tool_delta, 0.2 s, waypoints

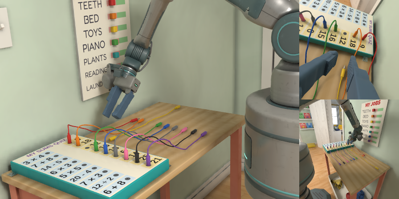R -167 428 1290, -45 76 -47, -77 -7 63, 28. Base. Camera 535, -2 29 96, 100 5 0

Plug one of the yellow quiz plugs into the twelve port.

R474503506499520498500 B500500500
